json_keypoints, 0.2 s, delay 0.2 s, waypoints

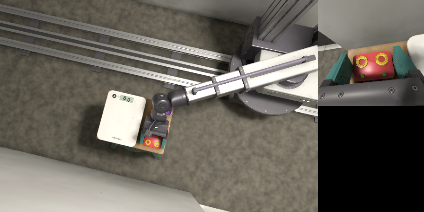R 485 -511 444, 83 -1 -56, -1 -100 0, 79. Base. Camera 524 -472 1665, -16 -4 -99, -22 97 0
{"arm": {"points": [385.6, -509.7, 511.1, 485.7, -461.1, 444.2, 484.9, -560.1, 444.4]}, "base": [0.0, 0.0, 0.000]}

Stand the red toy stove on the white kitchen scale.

{"arm": {"points": [385.7, -509.7, 518.2, 485.6, -464.6, 451.2, 484.9, -556.6, 451.4]}, "base": [0.0, -0.4, 0.000]}
